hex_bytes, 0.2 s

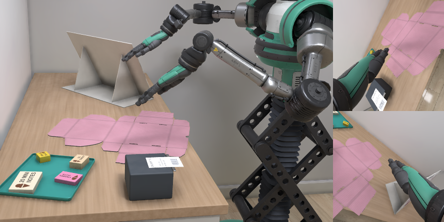R -44 341 1584, 0 100 0, -99 0 -12, 30, tips 56 104 74, 27 144 97, 4 153 102, -18 145 97, -39 120 88. L 38 377 1156, 11 98 -14, 93 -15 -35, 30, tips 56 -103 75, 27 -144 97, 4 -153 102, -18 -145 97, -39 -120 89. Base. Camera 1403, 1 31 95, 100 -5 0

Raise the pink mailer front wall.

800800800800800800B0F8008008008008008008008008008008008008008008008227EE8DA7F1813A4EB09800800800800800800800800800800800800800800800800800800
